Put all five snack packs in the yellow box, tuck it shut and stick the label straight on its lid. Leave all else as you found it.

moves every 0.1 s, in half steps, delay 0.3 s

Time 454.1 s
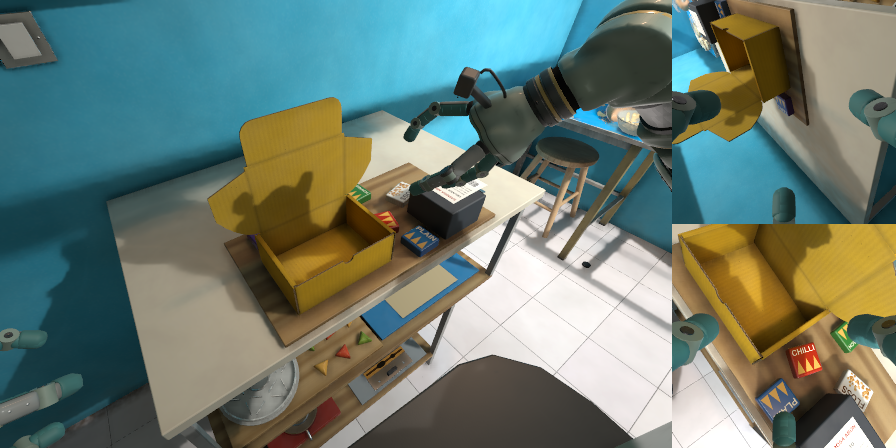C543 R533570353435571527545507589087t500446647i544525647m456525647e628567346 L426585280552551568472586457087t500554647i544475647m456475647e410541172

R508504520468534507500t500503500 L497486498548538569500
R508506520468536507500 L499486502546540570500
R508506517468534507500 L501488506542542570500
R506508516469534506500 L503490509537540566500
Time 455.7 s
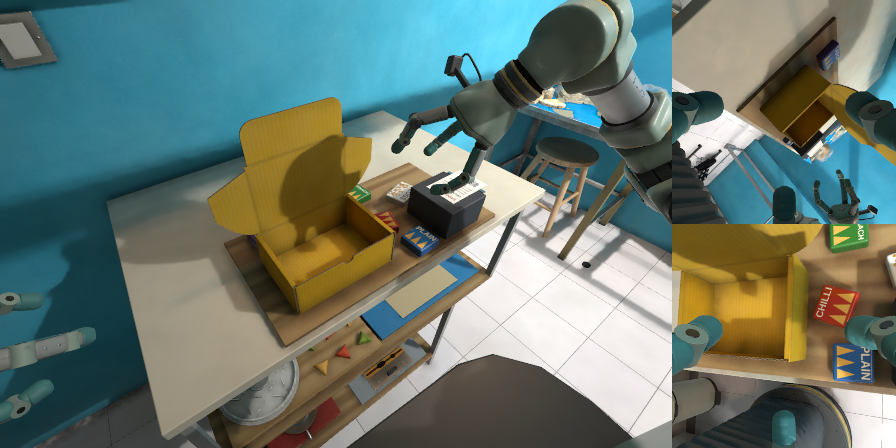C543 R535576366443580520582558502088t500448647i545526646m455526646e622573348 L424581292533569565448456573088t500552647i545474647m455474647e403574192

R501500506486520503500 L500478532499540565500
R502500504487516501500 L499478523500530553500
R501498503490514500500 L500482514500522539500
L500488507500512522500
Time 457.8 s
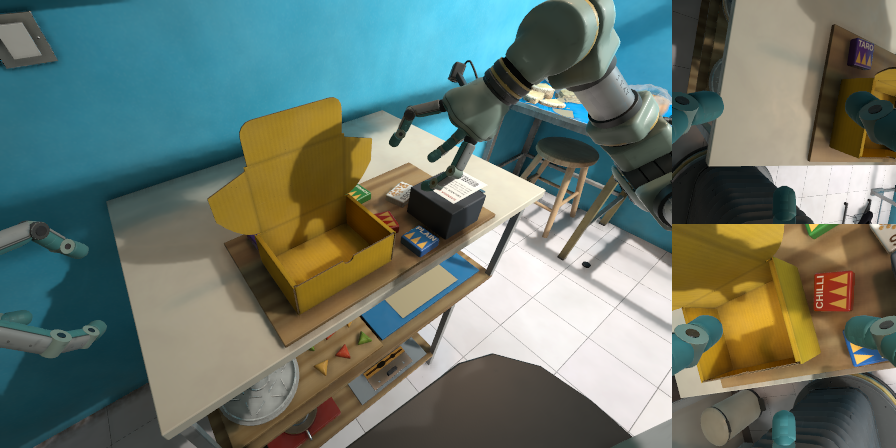C543 R534576369446582518578557475088t500448647i545526646m455526646e620573351 L423577301509582557512442581088t500552647i545474647m455474647e401565211

B526449511
B524453510
B519463509
B511477505
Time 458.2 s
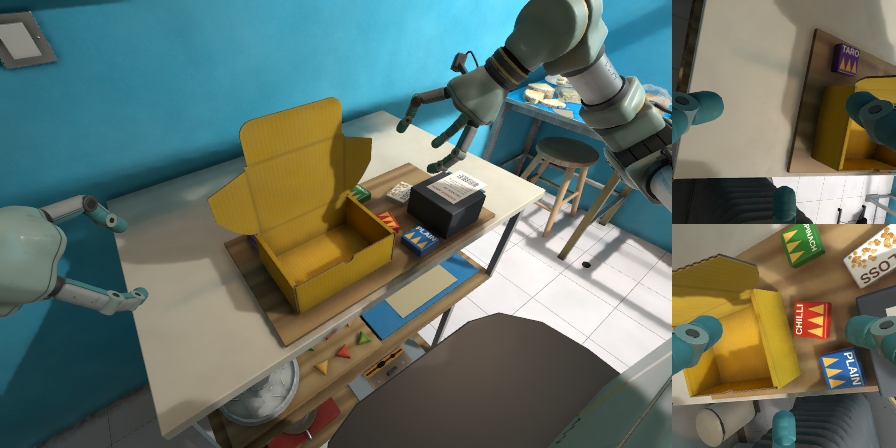C543 R542578388445582516578557476088t500448647i545526646m455526646e627574369 L433577316507582557510443581088t500552647i545474647m455474647e412565225

hold
hold
hold
hold
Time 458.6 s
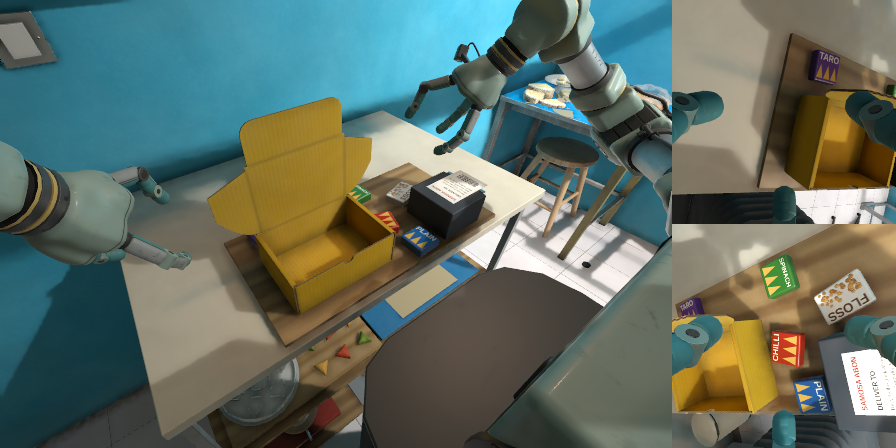C543 R546577398445582515579557478088t500448647i545526646m455526646e631573382 L438577325506582557509443582088t500552647i545474647m455474647e418565231

hold
hold
hold
hold
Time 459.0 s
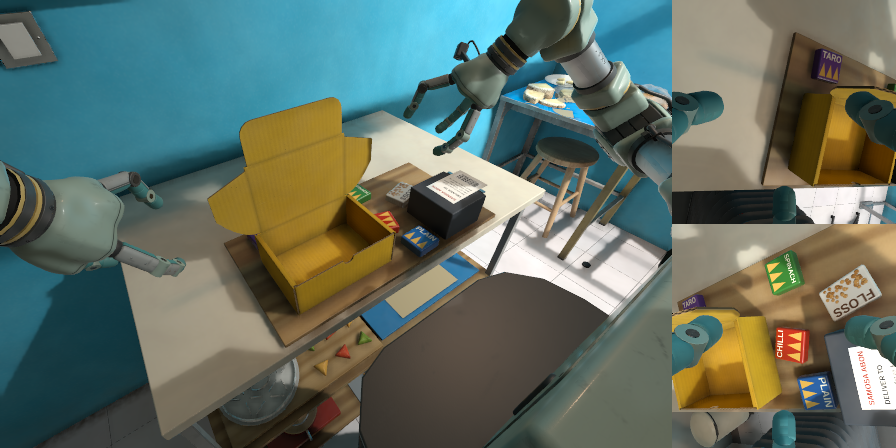C543 R545577396445582516579557478088t500448647i545526646m455526646e631573381 L437577323506582557508443581088t500552647i545474647m455474647e418565232

hold
hold
hold
hold
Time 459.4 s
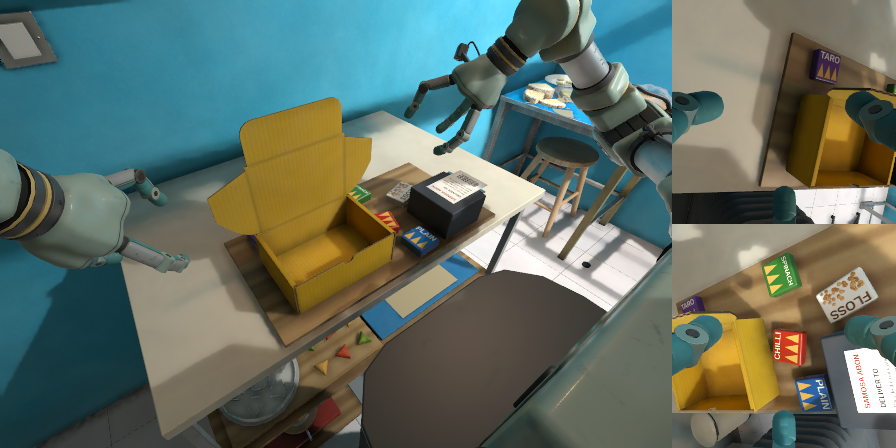C543 R545577397445582515579557478088t500448647i545526646m455526646e631573381 L438577323506582557509443581088t500552647i545474647m455474647e418565232

Rt500517500
Rt500513503
Rt500518500
Rt500526492
Rt500529488
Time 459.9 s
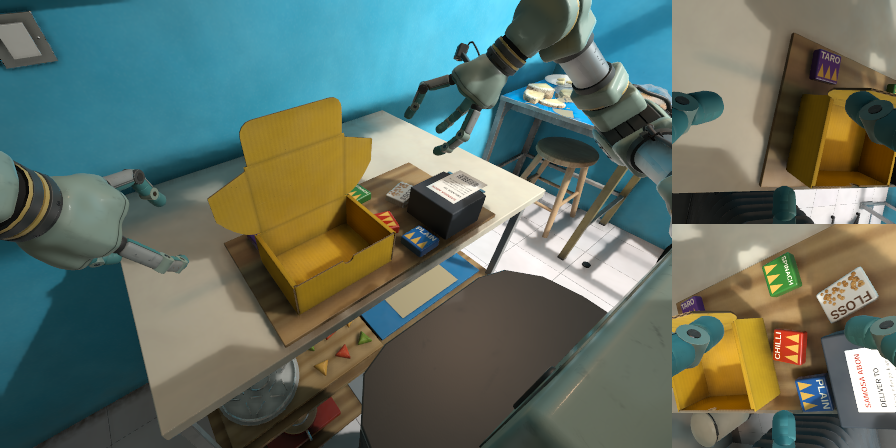C543 R545577397445582515579557478082t500457647i545526646m455526646e631573381 L438577324506582557509443581088t500552647i545474647m455474647e418565232

Rt500527486
Rt500521487
Rt500517489
Rt500515490
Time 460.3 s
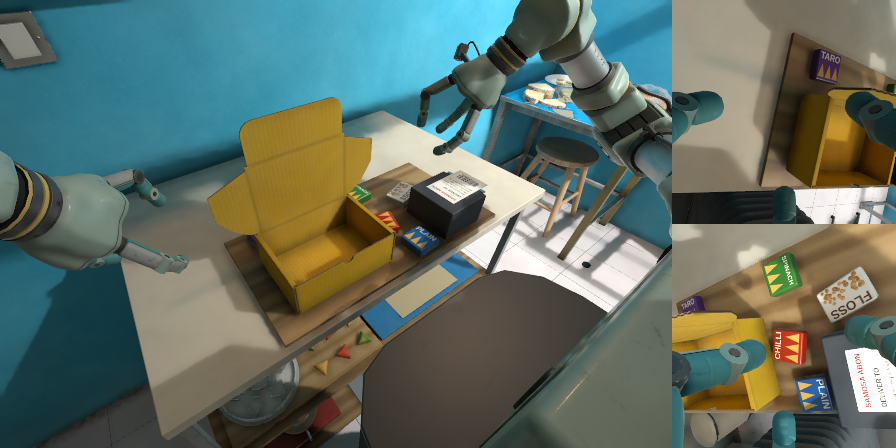C543 R545577397445582516579557478062t500487639i545526646m455526646e631573381 L438577323506582557509443581088t500552647i545474647m455474647e418565232

Rt500514490
Rt500513490
Rt500513483
Rt500511485
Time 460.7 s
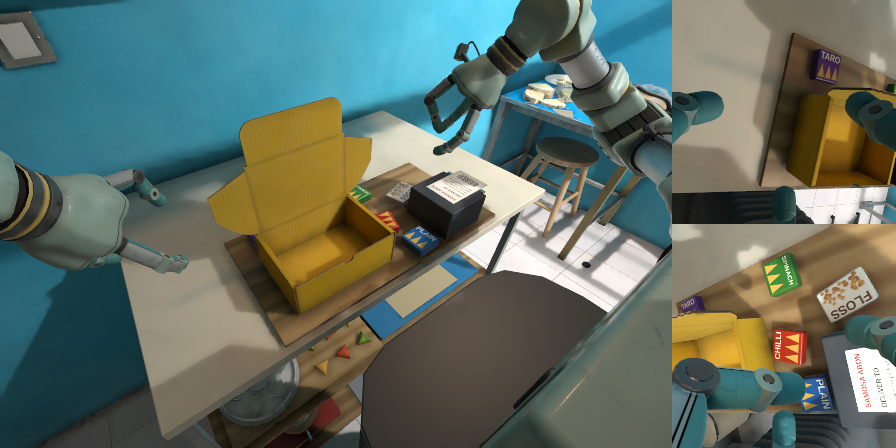C543 R545577397445582515579557478060t500511625i545526646m455526646e631573381 L438577323506582557509443581088t500552647i545474647m455474647e418565232

R499498497t500504494
R493498493500496500500t500501498
R485500487500492500500t500500499
R471514478501486498500
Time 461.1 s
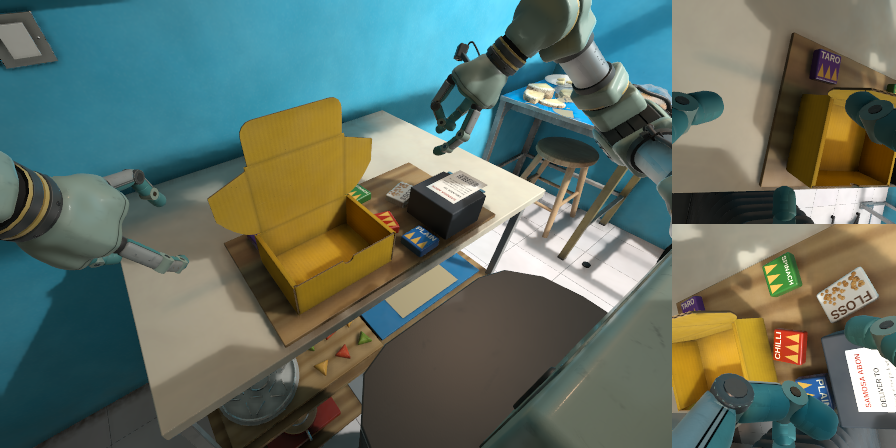C543 R545577397445582515579557478071t500526607i545526646m455526646e631573381 L438577323506582557509443581088t500552647i545474647m455474647e418565232

R460532473501482498500t500500498
R449556465499478497500t500500498
R444574462498474499500t500501498
R439584458500472500500t500501497
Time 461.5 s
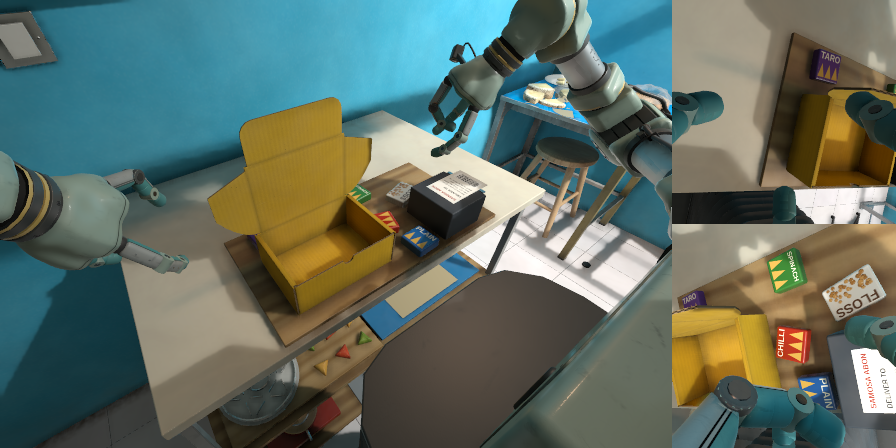C543 R542578394445582513580557482071t500527606i545526646m455526646e628575382 L438577323506582557509443581088t500552647i545474647m455474647e418565232

R439588458501470503500
R441584462501472503500e459566489
R449578468501474503500t500500499
R463566477499482502500
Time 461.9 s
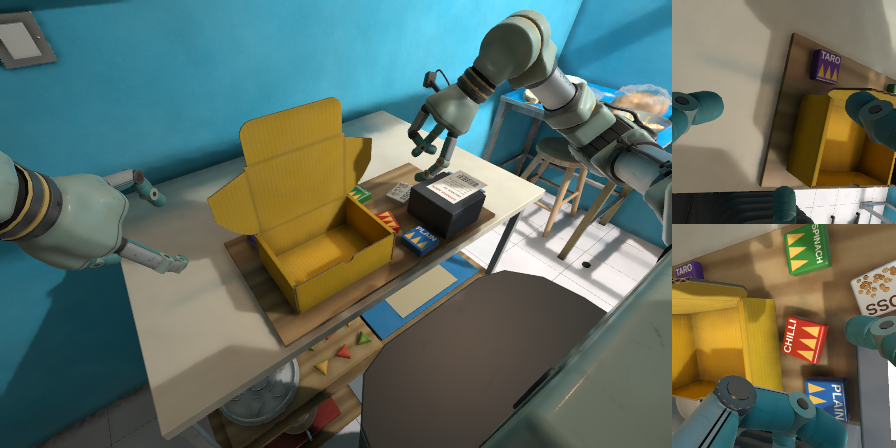C543 R532591388444583504583556494072t500527603i545526646m455526646e621584382 L437577323506582557509443581088t500552647i545474647m455474647e418565232

R477552484501488503500t500501501
R490530493500494500500
R498512496
R501500498500498500500
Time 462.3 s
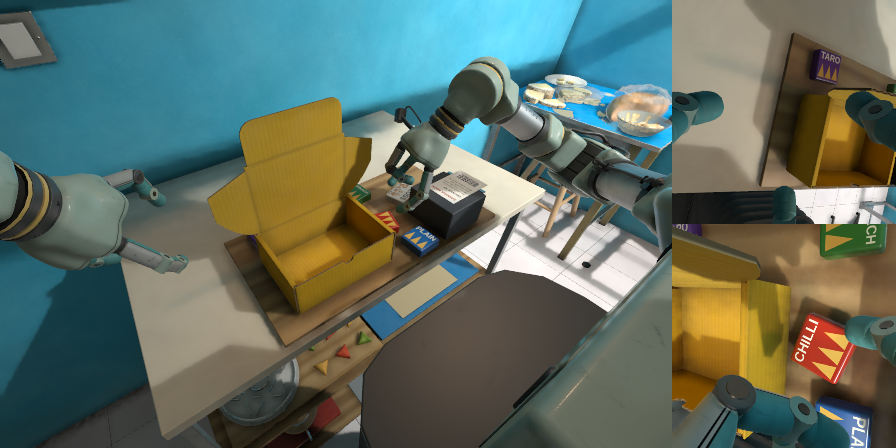C543 R523605383443582496582557506072t500528601i545526646m455526646e617593380 L437577323506582557509443581088t500552647i545474647m455474647e418564232

Rt500500499
hold
R501500498
R500510500t500500501
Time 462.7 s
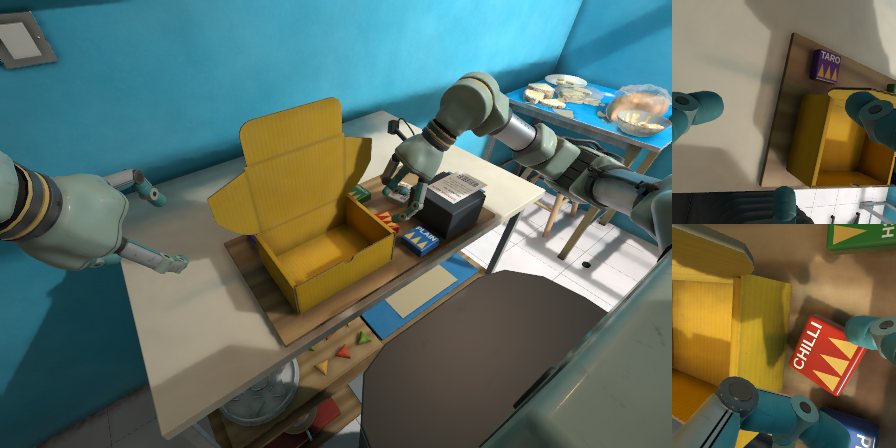C543 R522608382443582494582557508072t500529602i545526646m455526646e617594379 L438577323506582557509443581088t500552647i545474647m455474647e418564232

R498522499
R496538499
R495546497
R492550497t500500499
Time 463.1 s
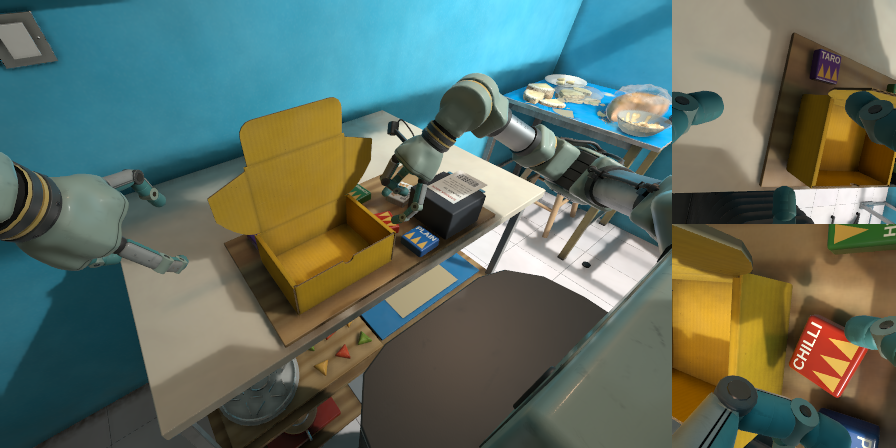C543 R522609382443582494582557508072t500529602i545526646m455526646e617595379 L437577323506582557509443581088t500552647i545474647m455474647e418564232

R494544498
R496536499
R498524499t500500501
R499512497
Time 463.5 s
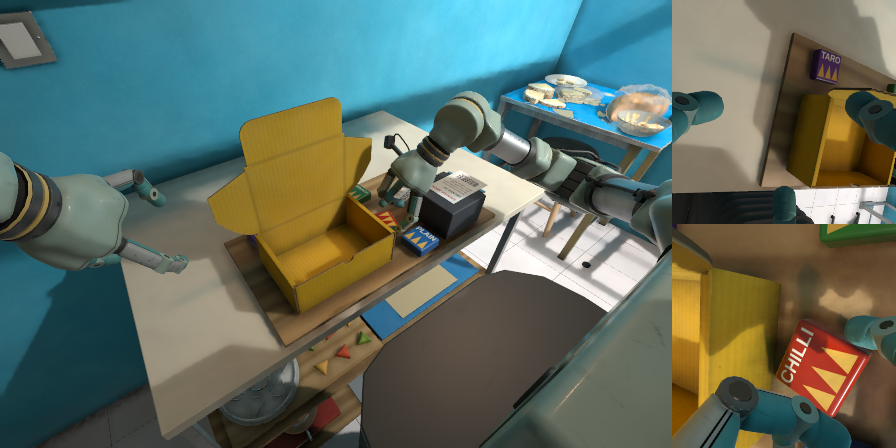C543 R520618382443582494582557508072t500529602i545526646m455526646e617599376 L437577323506582557509443581088t500552647i545474647m455474647e418564232

hold
hold
Rt500500499
hold
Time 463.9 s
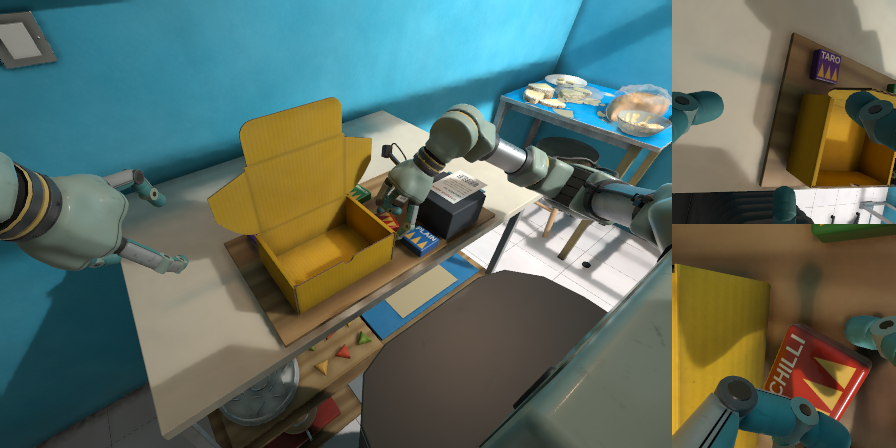C543 R520621382443582494582557508072t500529603i545526646m455526646e617601376 L437577323506582557509443581088t500552647i545474647m455474647e418564232

Ri495497500m505497500
hold
Rt500500501i495497500m505497500
Ri496498500m505498500
Ri496498500m504498500
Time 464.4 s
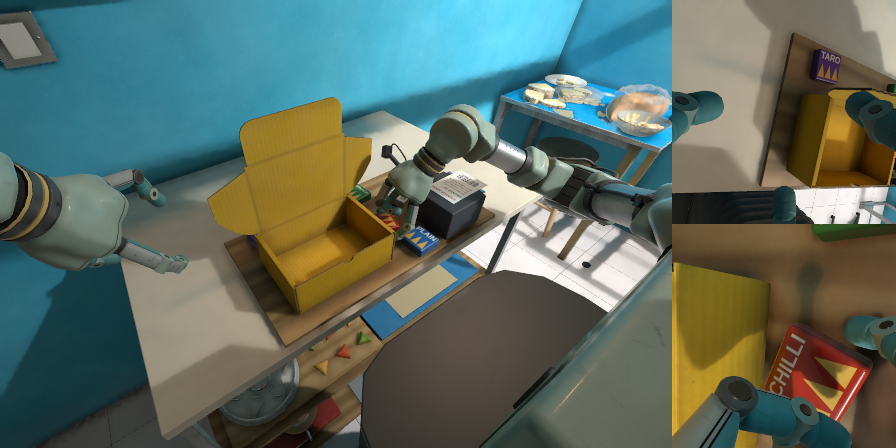C543 R520621382443582494582557508069t500529602i543525646m457524646e617601375 L437577323506582557509443581088t500552647i545474647m455474647e418564232

Rt500500499i496498500m504498500
Ri496498500m504498500
Ri496498500m504498500
Rt500500501i496498500m504498500
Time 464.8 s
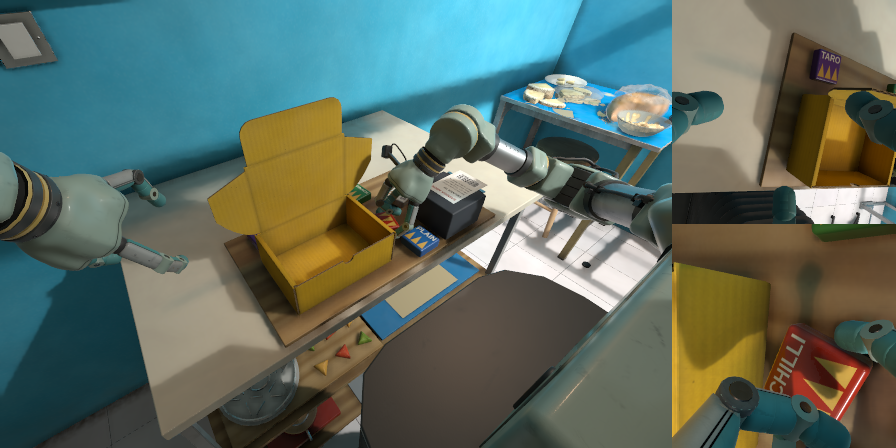C543 R520621382443582494582557508062t500529603i539522647m462522646e617601375 L437577323506582557509443581088t500552647i545474647m455474647e418564232

Ri496498500m504498500
Ri495498500m505498500
Ri494498499m506499499
Rt500499499m507499499
Ri493499499m507500499
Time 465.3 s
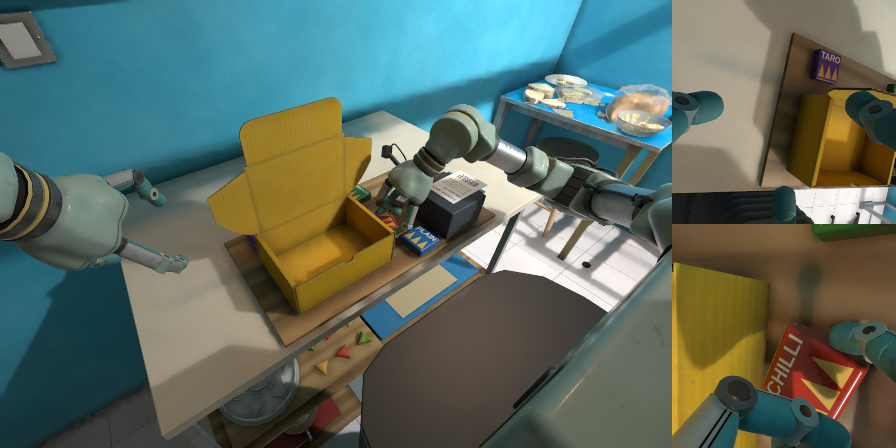C543 R520621382443582494582557508058t500529603i536520647m464520647e617601375 L437577323506582557509443581088t500552647i545474647m455474647e418564232

L503496499i499500500m501500500
R503490499 L501492506499506502500t500496500i494503500m506503500
R506480499 L497486515496512502500t500499500i500500499m500500499
R507460500e493486510 L492488536496522502500i501500500m499500500
R512438501500504500500 L489494555493528503500i502499500m498499500
R517414500499508497500 L484512576493534503500
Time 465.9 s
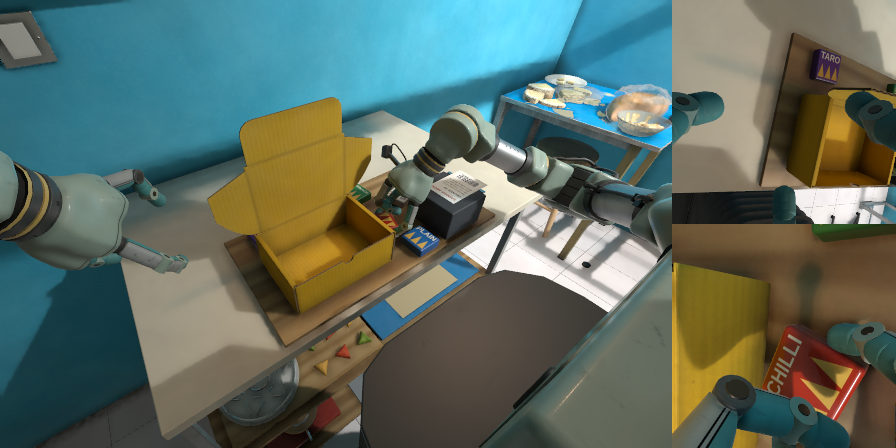C543 R520621382443582494582557508056t500528602i535520647m465520647e617600376 L437576324507582557510443582083t500550647i542476647m458476647e418564233

R524400497499516494500 L480524593493534503500
R524400490497524491500 L482538604496536502500
R518412481496532488500 L485544611496534502500
R499432466496536488500 L491546613499534502500
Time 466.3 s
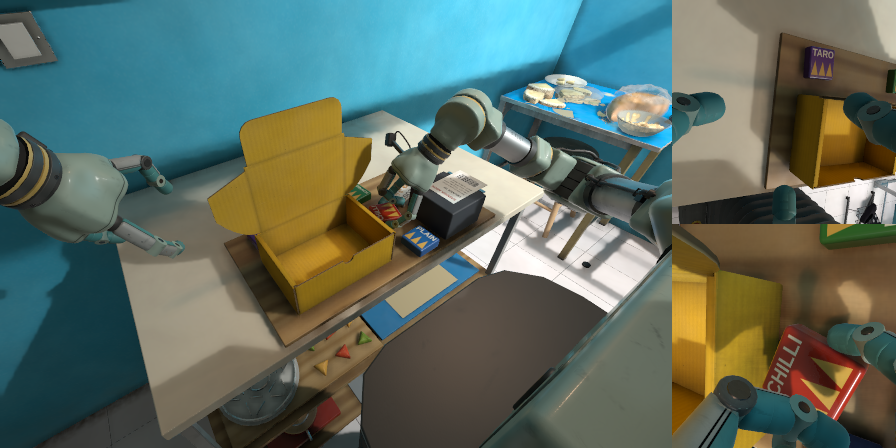C543 R522610382444582496582557506056t500528602i535520647m465520647e616594379 L435577334515584551525446581086t500551647i544475647m456475647e418562246

R475450451498538489500 L497544611499534502500
R446468437498536489500 L508544609500536500500
R420480429498532489500e377450518 L521542604500538500500
R402488424498528492500e367438511 L539542592501540498500
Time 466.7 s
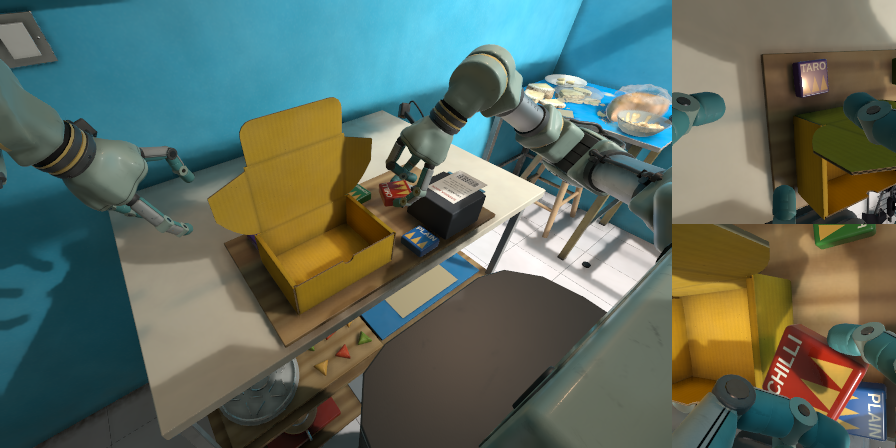C543 R524596379449586504585551489056t500528602i535520647m465520647e610583384 L433585353525586545541449575086t500551647i544475647m456475647e422562265

R394490425500526493500e364428501 L558542575504540498500
R390494427499526494500e366422491 L578542553504542498500
R390498430499526494500e373422481 L590544532505540496500
R397508437499526497500e381432472 L589548512505540496500e530534537
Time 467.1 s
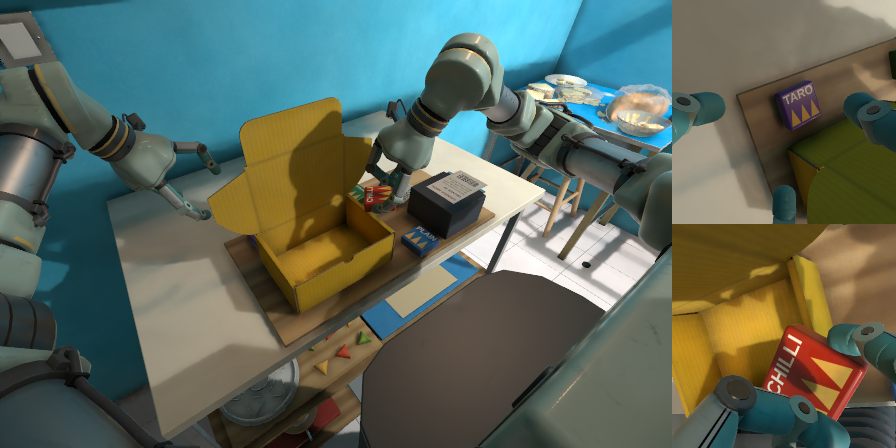C543 R510593367456589513584546472056t500528602i535520647m465520647e588572387 L437593371536586537557448564086t500551647i544475647m456475647e431561284

R409516445501526498500e396446468 L579550501506536495500e522540525
R430526457501522498500e419466469 L559548494506530495500e518544517
R450522471500518500500e444478476 L541538494503522495500
R474514485500512500500e469490486 L523520494502512497500
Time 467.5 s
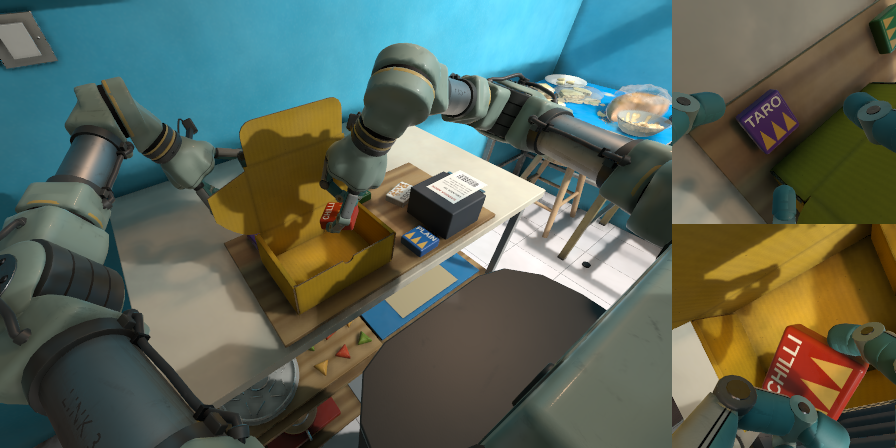C543 R492594356462590519580543459056t500528602i535520647m465520647e567560382 L451600377546584530570445547086t500551647i544475647m456475647e437566291

Re489498495
L507500497
hold
hold
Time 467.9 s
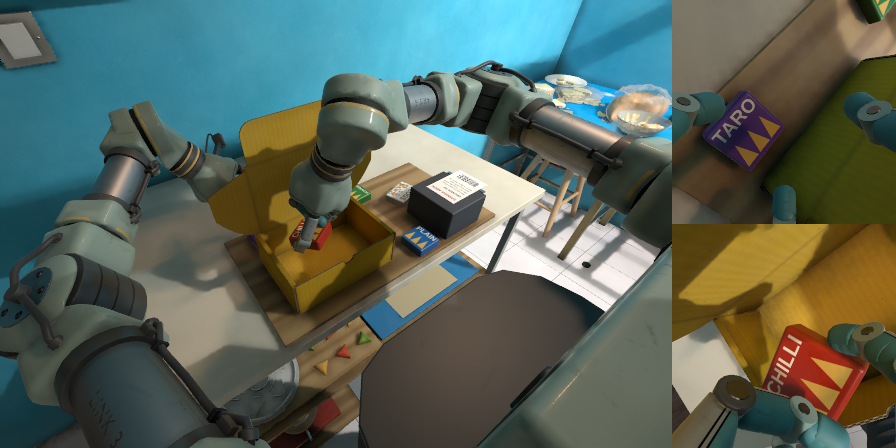C543 R483598352465591523576542451056t500528602i535520647m465520647e559556379 L458607376552582525573443536086t500551647i544475647m456475647e438571292

L501496498
hold
R501504498 L504504498
R500514500e502508501 L506516499
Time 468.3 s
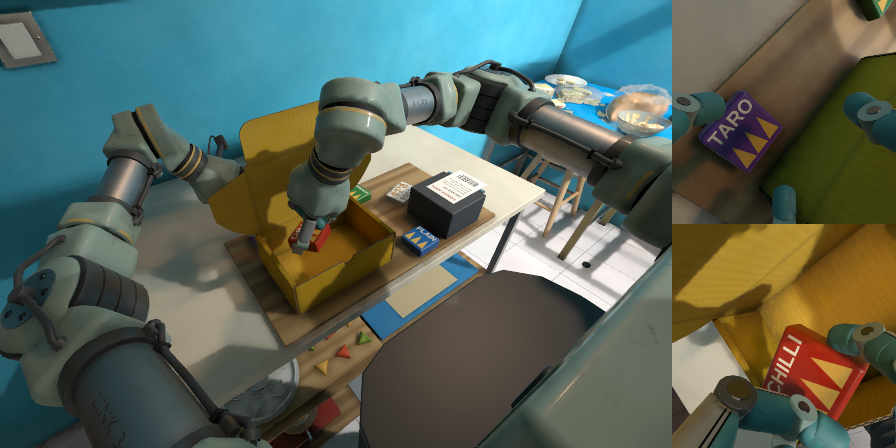C543 R483598352465591523576542451056t500528602i535520647m465520647e559556379 L458608376552582525573442536086t500551647i544475647m456475647e438571292

R499530502e502514501 L509530501
R498544503e503516502 L509542501
R498558503 L511548502
R495566504 L511548502
R495566504e503538499 L509540501
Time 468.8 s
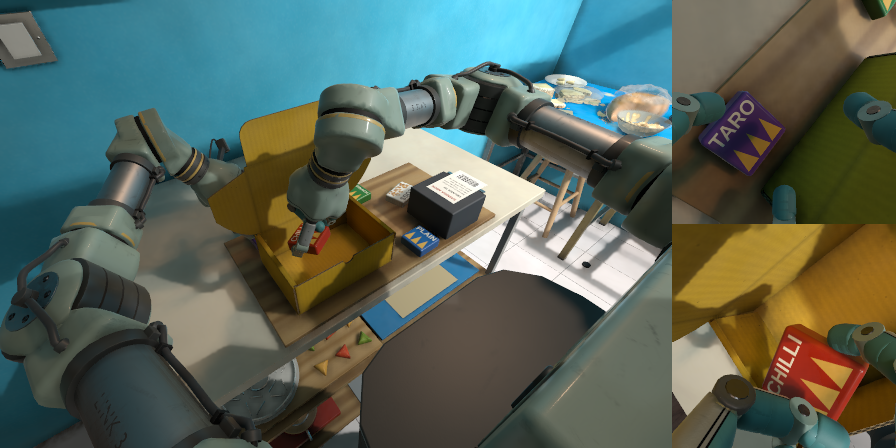C543 R483601352465591523576542451056t500528602i535520647m465520647e559557379 L459611376552582525573442536086t500551647i544475647m456475647e438573292

R496560502e500528500 L507530500
R497548501 L506518499
R497542501
R497526501
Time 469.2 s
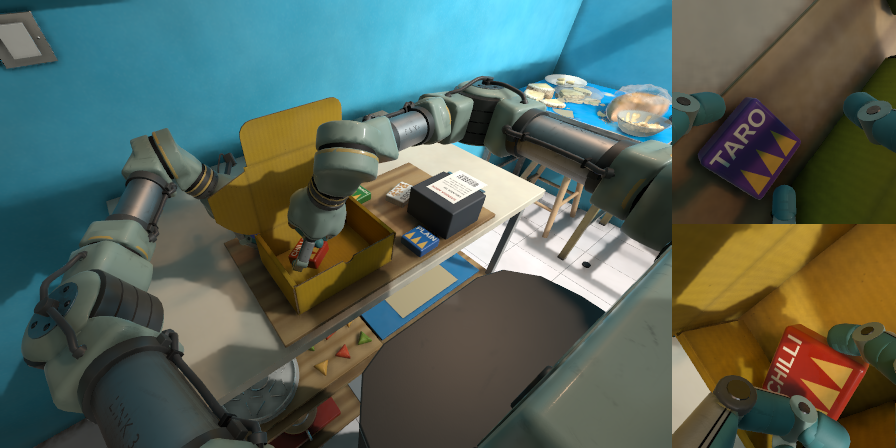C543 R481613353465591523576542451056t500528602i535520647m465520647e559562379 L460619377552582525573442536086t500551647i544475647m456475647e440577292

R499516502
R503510499
hold
hold
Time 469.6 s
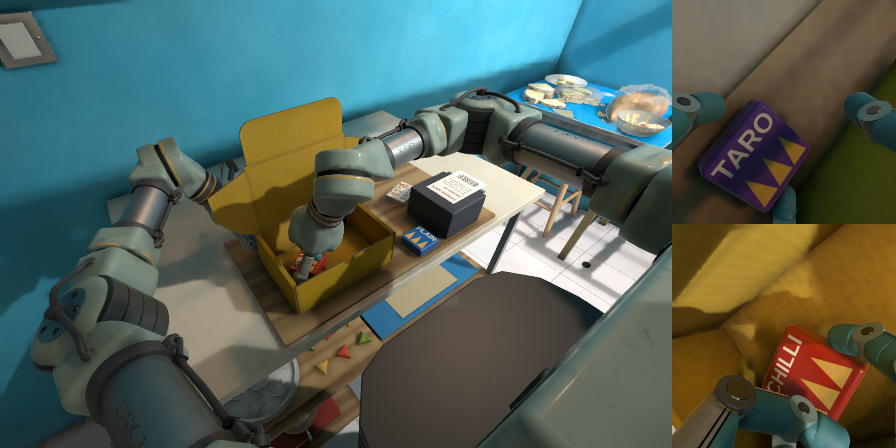C543 R481620353465591523576542451056t500528602i535520647m465520647e559566379 L460621377552582525573442536086t500551647i544475647m456475647e440579292

R501498498
hold
hold
Ri505503501m495503501
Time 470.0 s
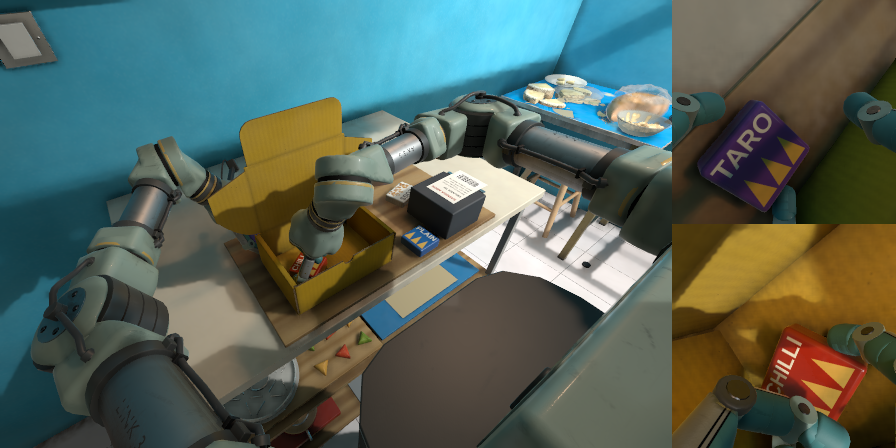C543 R481621353465591523576542451056t500528602i535520647m465520647e559567379 L460621377552582525573442536086t500551647i544475647m456475647e440579292

hold
Rt500500499i505503500m494503500
Ri505503500m495503500
Rt500501501m496502500
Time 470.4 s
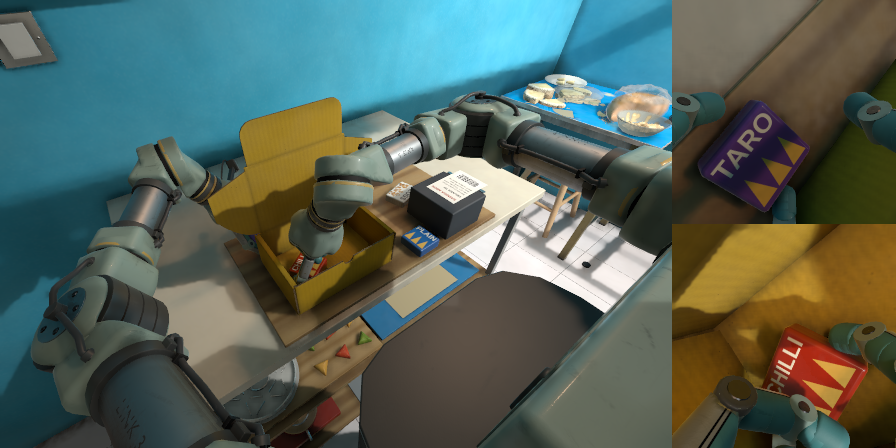C543 R480621353465591523576542451061t500528602i538522648m462522648e559567379 L460621377552582525573442536086t500551647i544475647m456475647e440579292

Ri504502500m496502500
Ri503502499m497502499
Ri503502499m497502499
Rt500500499i503502499m497502499
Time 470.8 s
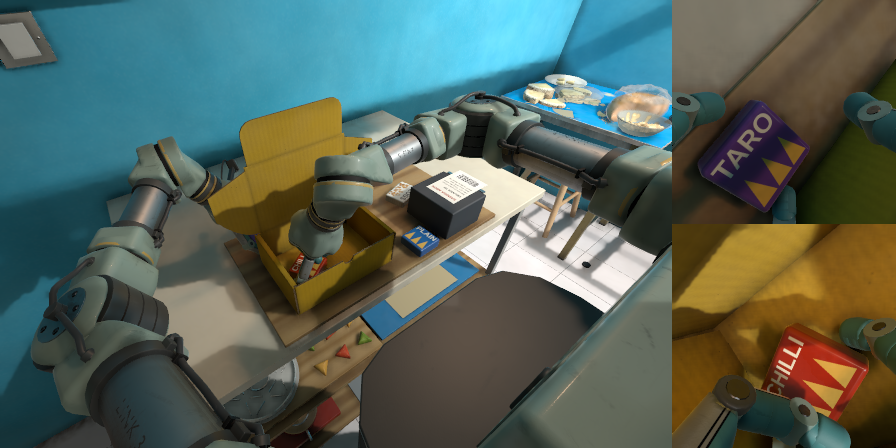C543 R480621353465591523576542451069t500529602i543525648m457525648e559567379 L460621377552582525573442536086t500551647i544475647m456475647e440579292

hold
hold
Rt500500501
hold
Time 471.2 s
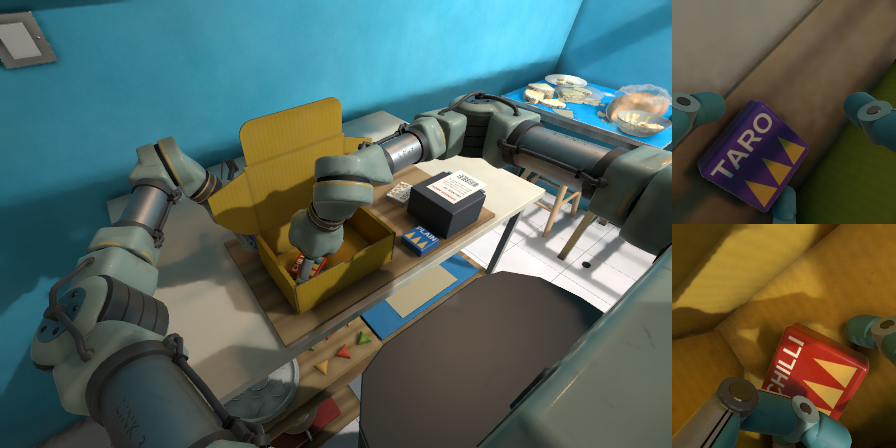C543 R480621353465591523576542451075t500529602i547527647m453527647e559567379 L460621377552582525573442536086t500551647i544475647m456475647e440579292

R503496499 Lt500496500i496502500m504502500
R504488498 L502498497t500488500i490506500m510506500
R504474498t500499499 L501498496t500488500i490506500m510506500
R508452496 Lt500498500i497501500m503501500
R509430497 Lt500496499i493503499m507503499
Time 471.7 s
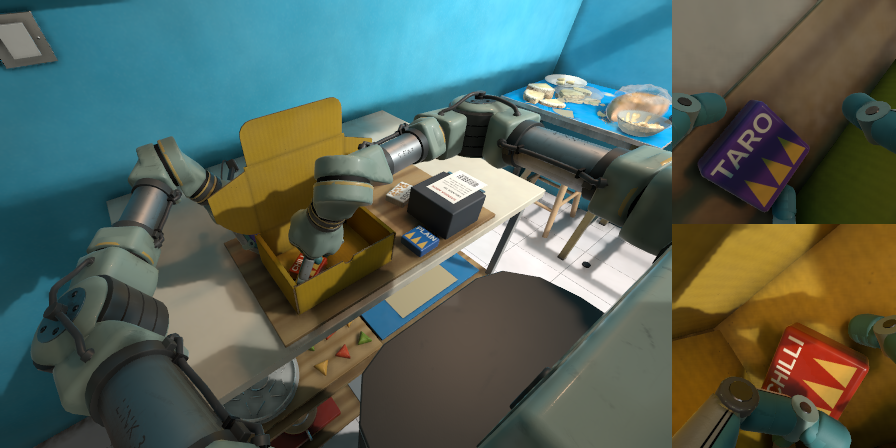C543 R481621353465591523576542451075t500529603i547527646m453527647e559567379 L460621377552582525573442536077t500546647i540477647m460477647e440579292

R515408496500498500500t500500501 Lt500494498i490505497m510505497
R521394497498494499500 L501494498m510506498
R537392503497488501500 L503490499i491504498
R554402513496482499500 L503480499
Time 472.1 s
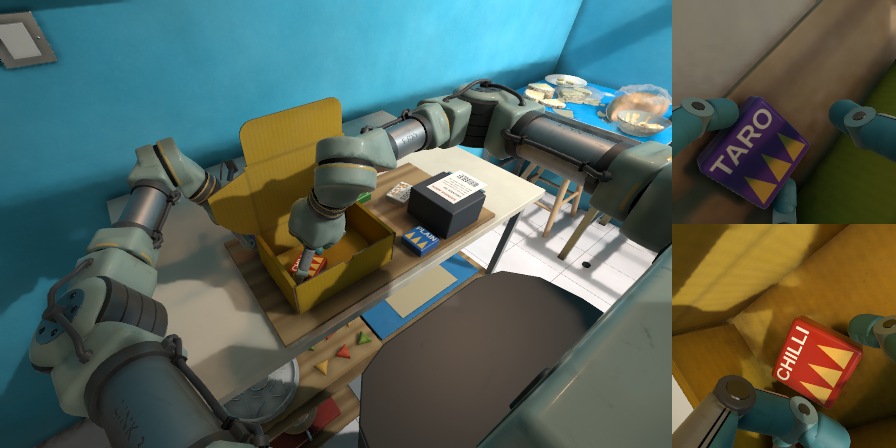C543 R481613353465591523576542451075t500528602i547527646m453527647e559562379 L460621377552582525573442536065t500540646i536480647m464480647e440579292

R576420527496476499500t500500499 L502464497
R592436539494472498500t500500498 L493444495499498502500
R605452548493470500500t500500499 L478426493499494502500
R611462554493470500500t500500501 L461418493496492502500
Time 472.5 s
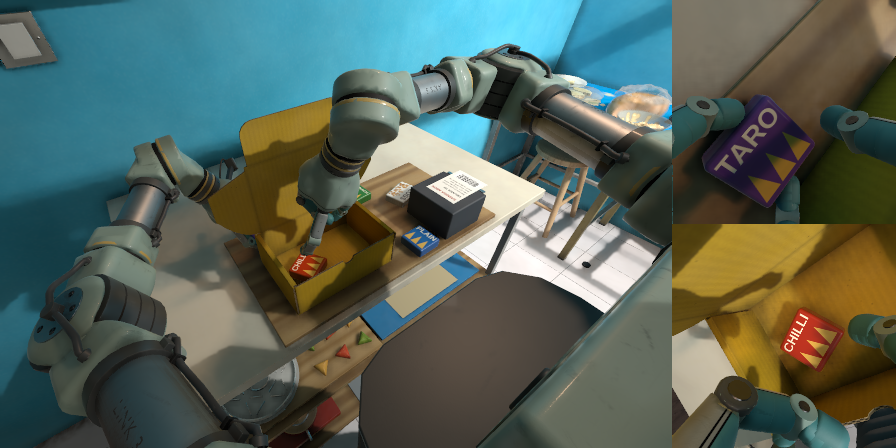C543 R489594354463591518580541457075t500528603i547527646m453527647e569549383 L460619377552582525573442536058t500535645i535483646m465483646e439578292

R611470561493472500500 L436424491494490501500
R609476567494472501500 L415436486494488501500
R602480574493470503500 L398458472494488501500
R593484583493468503500t500500499 L394472457494488501500
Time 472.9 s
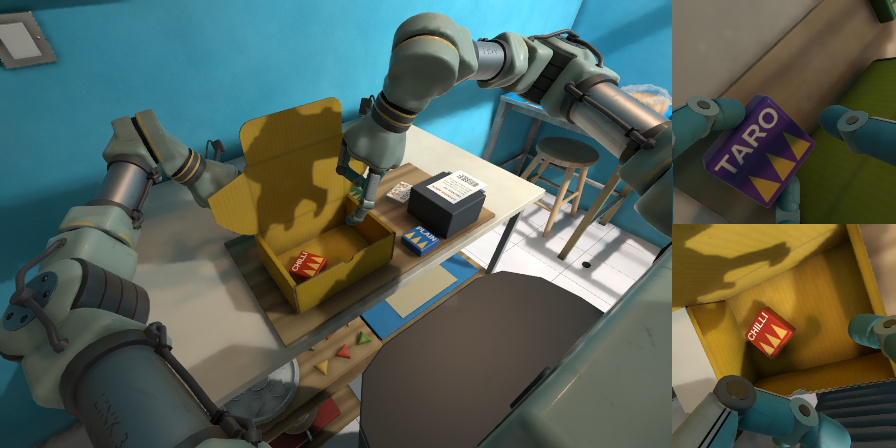C543 R508587363461592508587540471075t500528602i547527646m453527647e593548387 L454607376550583526572444540058t500535645i535483646m465483646e437569292

R577490593492466504500 L404484435494484501500
R559496601494466505500 L421490417496480502500
R534506603495466507500 L453494402495476504500
R512510600499466509500t500500501 L479492396497474505500
